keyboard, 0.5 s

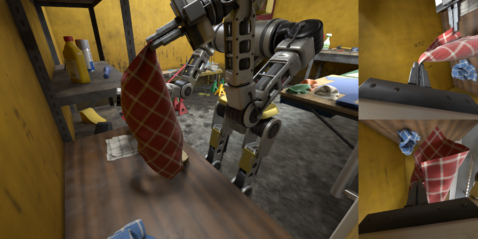R -135 221 470, 29 18 -94, 93 20 33, 2. L -57 21 401, -88 44 -18, 47 86 -22, 2. Base. Camera 1269, -1 46 89, 100 2 0

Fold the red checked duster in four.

R> a7 r22 w25 e8 j8 x2 L> d2 f3 w4 k16 e7 l4 x2
